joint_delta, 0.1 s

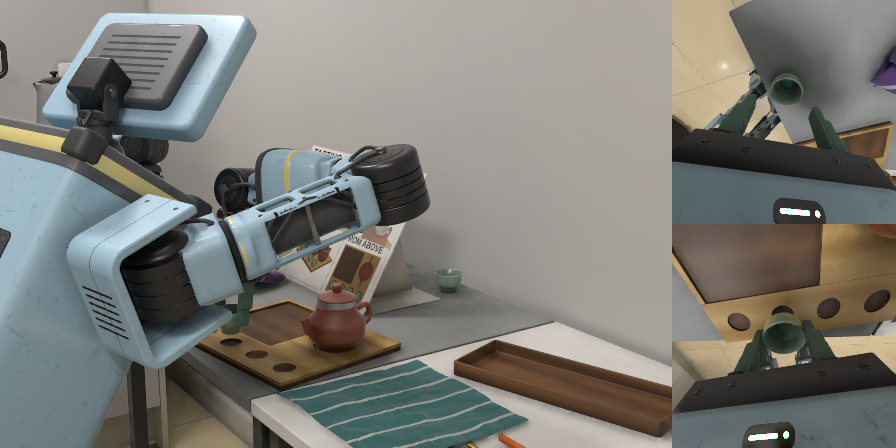R joints 143 27 -99 128 -67 79 97, 328 -75 63, -16 0 -99, 0 -100 0, 52. L joints 119 62 -68 129 108 -100 -64, 381 240 91, -12 -14 -98, 72 -69 1, 74. Torso joints 286. Base. Camera -592 -1235 579, 69 68 -24, 70 -71 0

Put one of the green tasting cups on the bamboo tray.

R497499498501496498501487 B500500500
